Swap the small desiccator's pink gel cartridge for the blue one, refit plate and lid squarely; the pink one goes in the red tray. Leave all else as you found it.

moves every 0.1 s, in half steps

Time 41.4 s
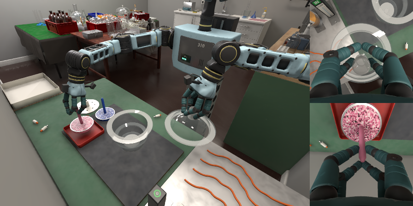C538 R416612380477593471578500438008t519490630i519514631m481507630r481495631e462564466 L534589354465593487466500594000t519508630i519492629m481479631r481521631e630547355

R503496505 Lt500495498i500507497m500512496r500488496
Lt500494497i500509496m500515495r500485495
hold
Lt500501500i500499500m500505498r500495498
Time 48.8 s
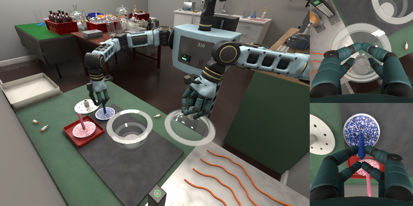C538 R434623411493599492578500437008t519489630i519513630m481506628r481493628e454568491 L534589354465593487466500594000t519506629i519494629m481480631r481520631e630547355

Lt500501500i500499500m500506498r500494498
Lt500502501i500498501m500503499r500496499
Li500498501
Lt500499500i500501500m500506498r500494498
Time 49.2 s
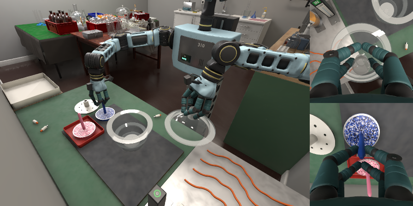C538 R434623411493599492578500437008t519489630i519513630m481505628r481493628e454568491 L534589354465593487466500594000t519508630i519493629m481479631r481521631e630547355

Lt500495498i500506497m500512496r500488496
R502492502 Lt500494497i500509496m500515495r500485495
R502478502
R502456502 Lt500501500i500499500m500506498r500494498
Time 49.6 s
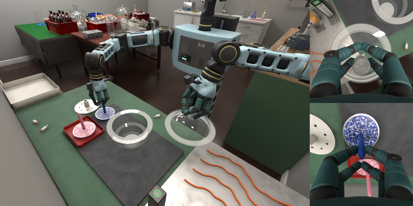C538 R434622411493599492578500437008t519489630i519513630m481505628r481493628e454568491 L534589354465593487466500594000t519506629i519494629m481480631r481520631e630547355

R502428502e499470496 Lt500502501i500498501m500504499r500496499
R502400500e499456494
R504378501 Lt500499500i500501500m500506498r500494498
R509370495 Lt500496498i500506497m500512496r500488496
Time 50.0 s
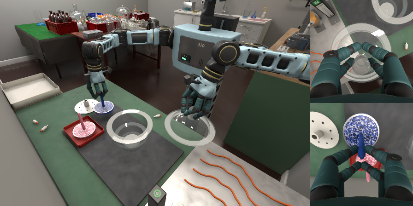C538 R434609411493599491578500437008t519489630i519513630m481505628r481493628e453562491 L534589354465593487466500594000t519508630i519492629m481479631r481521631e630547355

R519376485 Lt500494497i500509495m500515494r500485494
R536396466 Lm500515495r500485495
R557426441 Lt500501500i500499500m500506498r500494498
R575454419 Lt500502501i500497501m500503499r500497499
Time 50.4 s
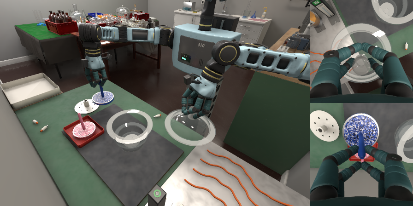C538 R438592406493599492578500437008t519489630i519513630m481505628r481493628e455555484 L534589354465593487466500594000t519506629i519494628m481480631r481520631e630547355

R587476405
R594490401e541482404 Lt500499500i500501500m500506498r500494498
R597496397 Lt500496498i500507497m500512496r500488496
R599498397 Lt500494497i500509496m500515495r500485495
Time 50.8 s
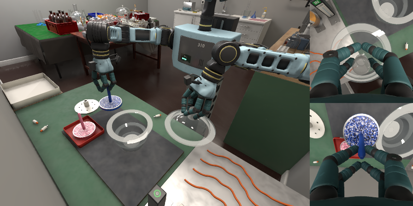C538 R452589390494599492578500437008t519489630i519513630m481505628r481493628e461553469 L534589354465593487466500594000t519507629i519493629m481479631r481521631e630547355

R599498397
R597498399 Lt500500501i500500501m500506498r500494498
R592498404 Lt500502501i500497501m500504499r500497499
R581498417 Li500498501
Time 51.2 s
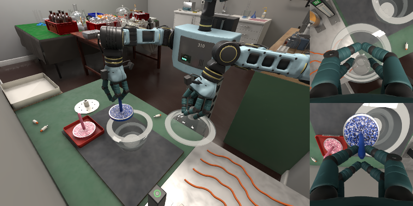C538 R465589375494600493578500437008t519489630i519513630m481505628r481493628e473551453 L534589354465593487466500594000t519507629i519493629m481480631r481520631e630547355

R561498438 Lt500499500i500501500m500506498r500494498
R541498460 Lt500496498i500507497m500512496r500488496
R521498481 Lt500494497i500509496m500515495r500485495
hold
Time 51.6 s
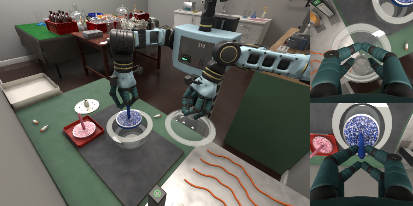C538 R475589365494600492578500437008t519489630i519513630m481505628r481493628e483550444 L535589354465593487466500594000t519506629i519494629m481480631r481520631e630547355

Lt500501500i500499500m500506498r500494498
Lt500502501i500498501m500503499r500496499
Li500498501
Lt500499500i500501500m500506498r500494498
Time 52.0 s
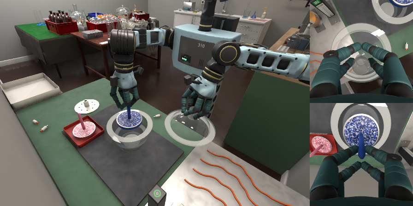C538 R476589364493599492578500437008t519489630i519513630m481505628r481493628e483550444 L534589354465593487466500594000t519508629i519493629m481479631r481521631e630547355

Lt500496498i500506497m500512496r500488496
Lt500494498i500509496m500515495r500485495
R501498508 Lt500495498
Lt500500501i500499500m500506498r500494498
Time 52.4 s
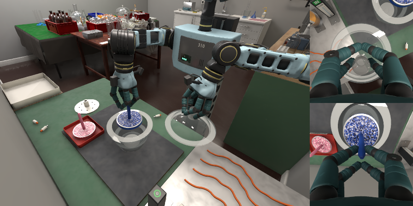C538 R476589364493599492578500437008t519489630i519513630m481505628r481493628e483550444 L534589354465593487466500594000t519506629i519494628m481480631r481520631e630547355

Lt500502501i500498501m500504499r500496499
Li500498501
Lt500500499i500501500m500506498r500494498
Lt500496498i500506497m500512496r500488496
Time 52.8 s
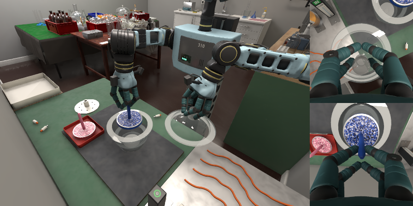C538 R476589364493599492578500437008t519489630i519513630m481505628r481493628e483550444 L534589354465593487466500594000t519508630i519492629m481479631r481521631e630547355

Lt500494497i500509496m500515495r500485495
Lm500515495
R499510506 Lt500501500i500499500m500506498r500494498
R499524506 Lt500502501i500497501m500504499r500496499
R499554506 Li500498501
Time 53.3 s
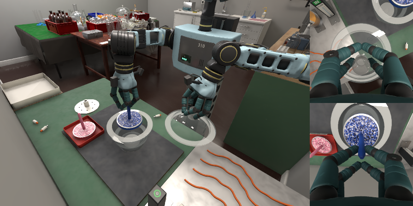C538 R476591365493599492578500437008t519489630i519513630m481505628r481493628e482551445 L534589354465593487466500594000t519507629i519493629m481479631r481521631e630547355

R501578504e487536506 Lt500499500i500501500m500506498r500494498
R501588504e486538508 Lt500496498i500506497m500512496r500488496
R501586504 Lt500494497i500509495m500515494r500485494
R501578506 Li500508496r500485495
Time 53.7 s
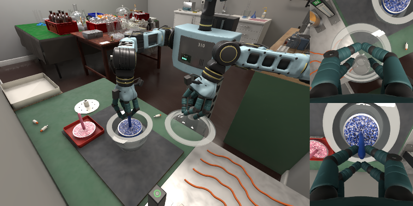C538 R475603364493599492578500437008t519489630i519513630m481505628r481493628e480557446 L534589354465593487466500594000t519506629i519494628m481480631r481520631e630547355

R503570507 Lt500500501i500500501m500506498r500494498
R501568506 Lt500502501i500497501m500503499r500497499
R501568504 Li500498501r500496499
R501558504 Lt500500499i500501500m500506498r500494498
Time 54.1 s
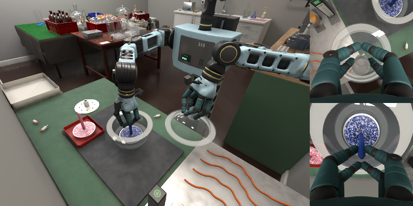C538 R476615365493599492578500437008t519489630i519513630m481505628r481493628e479562446 L534589354465593487466500594000t519508630i519492629m481479631r481521631e630547355

R501546504 Lt500496498i500507497m500512496r500488496
R501528504 Lt500494498i500509496m500515495r500485495
hold
Lt500500501i500499500m500506498r500494498
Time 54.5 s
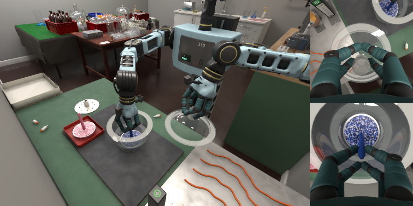C538 R476621365493599492578500437008t519489630i519513630m481505628r481493628e479565446 L534589354465593487466500594000t519506629i519494629m481480631r481520631e630547355

Lt500502501i500498501m500504499r500496499
hold
Lt500500499i500501500m500506498r500494498
Lt500496498i500506497m500512496r500488496
R499500504t500505498i500492496m500496498r500504498 Lt500494497i500509495m500515494r500485494
Rt500501500i500499500m500499500r500501500 Lm500515495r500485495
Rt500498500i500502500m500502500r500498500 Lt500499500i500501500m500507498r500493498
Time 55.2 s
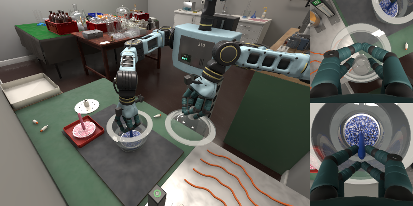C538 R476621365494599492578500437009t519488630i519514630m481506628r481493628e479566446 L534589354465593487466500594000t519506629i519494628m481480631r481520631e630547355

Rt500496500i500504500m500504500r500496500 Lt500502501i500497501m500504499r500497499
Rt500492500i500507500m500510501r500492501 Lm500504499
Rt500492500i500508500m500511502r500490502
Ri500505500m500510502r500491502 Lt500498499i500504498m500508497r500491497
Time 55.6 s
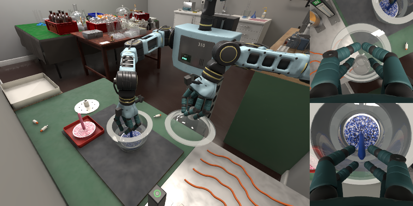C538 R476622364494599492578500437024t519480630i519521631m481515629r481485630e479566446 L534589354465593487466500594000t519508630i519491629m481479631r481521631e630547355

Rt500497501m500507502r500493502 Lt500494497i500509496m500514495r500486495
R501492504m500505501r500495501 Li500509496m500515495r500485495
R501480504 Lt500496499i500506498m500512496r500487496
R499460506 Lt500502501i500498501m500503499r500496499
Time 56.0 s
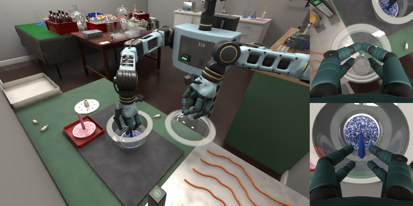C538 R476620365494599492578500437027t519478631i519522631m481521631r481479631e479565446 L534589354465593487466500594000t519506629i519494628m481480631r481520631e630547355

R497434508
R489420516t500495499i500505500m500506500r500494500 Li500498501m500504499
R472428532 Lt500498499i500503499m500509497r500492497
R451448550t500495500e456476541 Lt500494497i500508496m500514495r500486495e496500499
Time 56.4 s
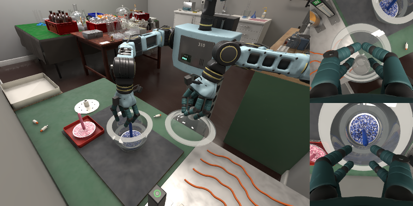C538 R473609367493599492578500437035t519474631i519525631m481525631r481475631e477561448 L535589354465593487466500594000t519507629i519493629m481479631r481521631e630547355

R427472573e439486562 Li500509496m500515495r500485495
R409486590 Lt500496498i500506497m500513496r500488496
R400496600 Lt500502501i500498501m500504499r500496499
R395498604502500498500
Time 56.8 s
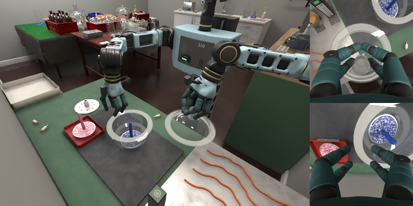C538 R459607380493599491578500437038t519473631i519526631m481527631r481473631e466559460 L534589354465593487466500594000t519507629i519493629m481479631r481521631e630547355

R395498604 Lt500502501i500497501r500496499
R395498604 Lt500498499i500503499m500509497r500492497
R395498604e463502583 Lt500494497i500508496m500514495r500486495
R393498605e469498584 Li500509496m500515495r500485495
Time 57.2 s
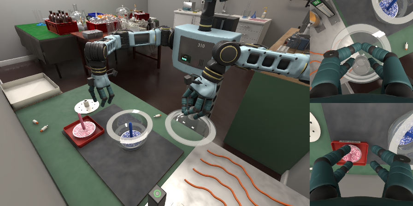C538 R442607396494600492578500438038t519472631i519527631m481527631r481473631e458561474 L534589354465593487466500594000t519506629i519494628m481480631r481520631e630547355

R393500605e476494579 Lt500496499i500506497m500513496r500488496
R395500606e480496572 Lt500502501i500498501m500504499r500496499
R395498604 Li500497501
R395498604502500500500 Lt500502501r500496499
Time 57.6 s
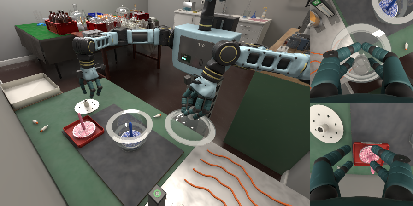C538 R425607412494600492578500438038t519472631i519527631m481527631r481473631e454560487 L534589354465593487466500594000t519508629i519492629m481479631r481521631e630547355

R395498604 Lt500498499i500503499m500509497r500491497
R398504600 Lt500494498i500509496m500514495r500486495
R405514595 Li500510496m500515495r500485495
R419532583500500500500 Lt500496499i500506498m500513496r500488496
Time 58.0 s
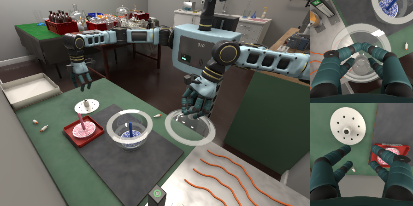C538 R408608427495600493578500438038t519472631i519527631m481527631r481473631e453561495 L534589354465593487466500594000t519506629i519494628m481480631r481520631e630547355

R436554566 Lt500502501i500498501m500504499r500496499
R455576547 Li500497501
R475596528
R489602514 Lt500499499i500502499m500509497r500491497
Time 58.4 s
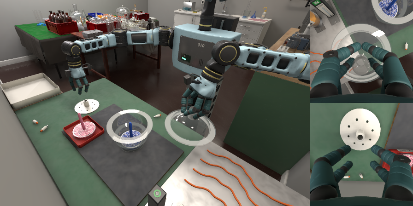C538 R401620434495600493578499438038t519472631i519527631m481527631r481473631e453565498 L534589354465593487466500594000t519508630i519492629m481479631r481521631e630547355

R497588508e502530490 Lt500494497i500509496m500514495r500486495
R501562504e501518492 Li500510495m500515494r500485494
R502534502 Lt500496498i500506497m500513495r500488495
Lt500502501i500498501m500504499r500496499
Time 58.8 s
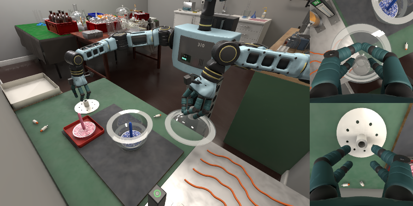C538 R401630435495600493578500438038t519472631i519527631m481527631r481473631e453569497 L534589354465593487466500594000t519506629i519494628m481480631r481520631e630547355

Li500497501
Lt500502501r500496499
Lt500498499i500502499m500508497r500491497
Lt500494497i500509496m500514495r500485495
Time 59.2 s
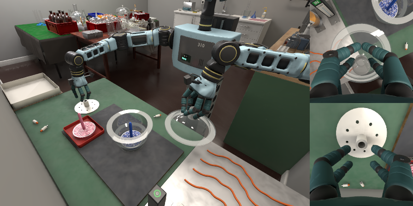C538 R401631435495600493578500438038t519472631i519527631m481527631r481473631e453569497 L534589354465593487466500594000t519507629i519492629m481479631r481521631e630547355

Li500510496m500515495
Lt500496499i500506498m500512496r500487496
R504498501 Lt500502501i500498501m500504499r500496499
Lt500503501i500497501
hold
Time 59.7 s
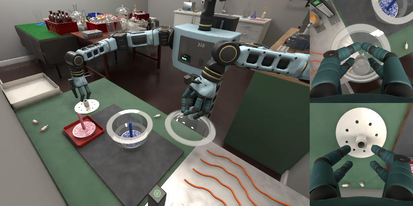C538 R401631434495600493578500438038t519472631i519527631m481527631r481473631e453569497 L534589354465593487466500594000t519508630i519492629m481479631r481521631e630547355

Lt500498499i500502499m500509497r500492497
Lt500493497i500509496m500514495r500486495
Lm500515494r500485494
Lt500496499i500506497m500513496r500488496
Lt500502501i500498501m500504499r500496499
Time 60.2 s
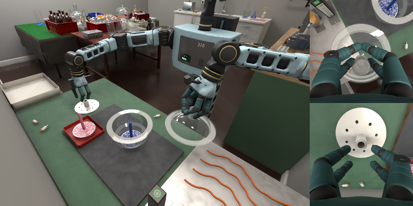C538 R401631434495600493578500438038t519472631i519527631m481527631r481473631e453569497 L534589354465593487466500594000t519506629i519494629m481480631r481520631e630547355

R502504500 Lt500503501i500497501
R500514500 Lr500496499
R498530498 Lt500499500i500501499m500508498r500493498
R497546495t500501500r500501500 Lt500494498i500508497m500513496r500487496
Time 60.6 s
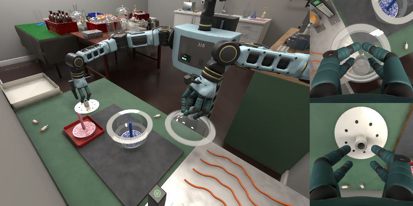C538 R401634434495600493578500438038t519472631i519527631m481527631r481473631e454570496 L534589354465593487466500594000t519508630i519492629m481479631r481521631e630547355

R497552495t500505500i500496500m500496500r500505500 Lt500493497i500510495m500515494r500485494
R498546498 Li500508496
R500532500t500505500m500496500r500505500 Lt500502501i500498501m500504499r500496499
Rt500504500i500496500m500496500r500504500 Li500497501
